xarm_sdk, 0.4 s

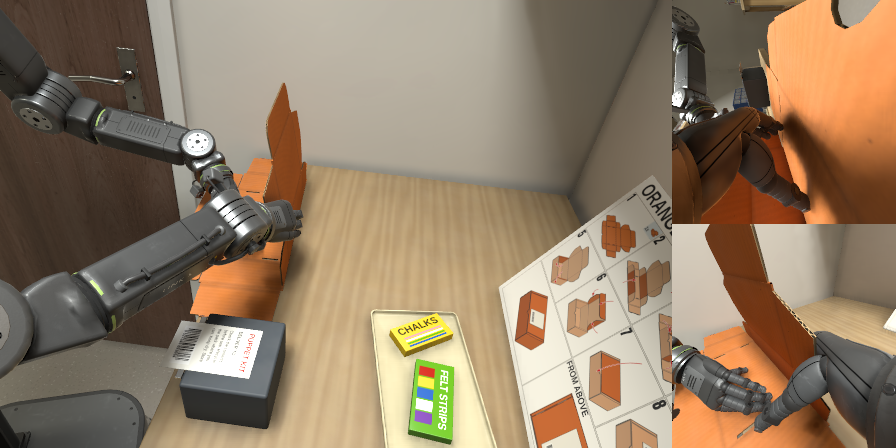R 533 3 950, -22 66 -72, 95 32 1, 81, tips 12 -11 103, 18 90 104, 3 90 105, -11 90 102, -24 88 86. L 526 83 860, 75 -28 -61, 29 95 -7, 81, tips 8 12 101, 17 -88 104, 3 -90 105, -11 -90 102, -24 -88 86. Base. Camera 482 -645 1442, 21 77 -60, 97 -21 7
right.set_servo_cartesian([533.1, 3.4, 949.7, 179.3, -43.9, 109.2])
right.set_gripper_position(850)
right.move_thumb(12.3, -11.0, 103.1)
right.move_index(17.6, 90.5, 103.7)
right.move_middle(3.3, 89.7, 105.2)
right.move_ring(-10.5, 90.1, 102.1)
right.move_little(-23.6, 88.0, 85.7)
left.set_servo_cartesian([525.6, 83.5, 859.8, -173.1, 52.4, 168.5])
left.set_gripper_position(850)
left.move_thumb(8.5, 12.1, 101.3)
left.move_index(17.2, -88.0, 104.5)
left.move_middle(3.3, -89.6, 105.2)
left.move_ring(-10.5, -90.1, 102.1)
left.move_little(-23.6, -87.9, 85.7)
base.move(0.0, 0.0, 0.0)

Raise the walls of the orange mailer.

right.set_servo_cartesian([508.9, 3.1, 937.9, 179.6, -28.2, 123.2])
right.move_thumb(12.5, -11.8, 103.0)
right.move_index(17.9, 89.5, 103.9)
right.move_middle(3.3, 89.6, 105.3)
right.move_ring(-10.6, 89.9, 102.2)
right.move_little(-23.7, 87.8, 85.8)
left.set_servo_cartesian([524.9, 83.6, 853.9, -173.6, 51.9, 167.5])
left.set_gripper_position(777)
left.move_thumb(15.9, 6.3, 102.7)
left.move_index(25.9, -87.5, 104.4)
base.move(-0.2, 0.0, 0.0)
